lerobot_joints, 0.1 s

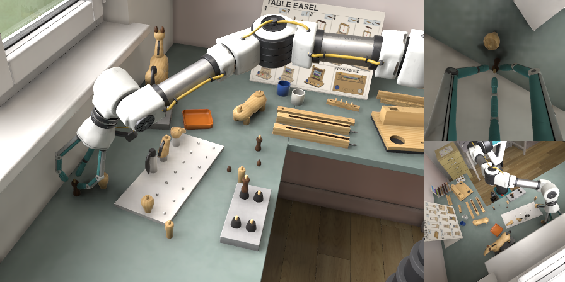R joints 97 8 -106 62 76 -58 -34, 862 15 794, 43 7 -90, -9 100 4, 30, tips 0 -21 199, 18 11 199, -19 11 200. Torso joints 247. Base. Camera 366 727 1535, 17 -78 -60, -97 -25 5
{"j1.pos": 96.8, "j2.pos": 8.3, "j3.pos": -105.6, "j4.pos": 61.6, "j5.pos": 76.0, "j6.pos": -57.9, "j7.pos": -33.6, "grip.pos": 17, "thumb_x.pos": 0.0, "thumb_y.pos": -21.0, "thumb_z.pos": 199.4, "index_x.pos": 18.2, "index_y.pos": 10.8, "index_z.pos": 199.3, "middle_x.pos": -18.6, "middle_y.pos": 11.0, "middle_z.pos": 199.5, "t1.pos": 247.3, "forward.pos": 0.0, "left.pos": 0.0, "turn_left.pos": 0.0}

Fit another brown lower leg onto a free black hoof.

{"j1.pos": 95.1, "j2.pos": 7.5, "j3.pos": -106.7, "j4.pos": 60.0, "j5.pos": 75.2, "j6.pos": -56.0, "j7.pos": -33.4, "grip.pos": 17, "thumb_x.pos": 0.0, "thumb_y.pos": -21.1, "thumb_z.pos": 199.3, "index_x.pos": 18.1, "index_y.pos": 10.8, "index_z.pos": 199.3, "middle_x.pos": -18.5, "middle_y.pos": 11.1, "middle_z.pos": 199.6, "t1.pos": 247.2, "forward.pos": -0.1, "left.pos": 0.2, "turn_left.pos": 0.0}
